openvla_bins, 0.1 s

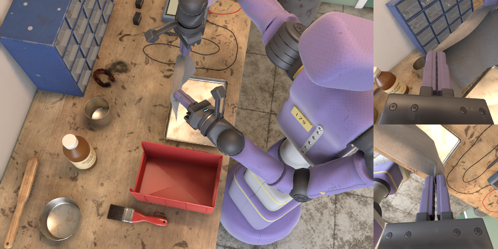R -5 -196 973, -10 43 90, -52 -79 32, 3. L -16 -75 942, -69 -65 32, 65 -34 68, 0. Camera 1110, -1 -39 -92

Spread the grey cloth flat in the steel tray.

128 128 137 133 132 116 21 129 126 132 129 135 127 0
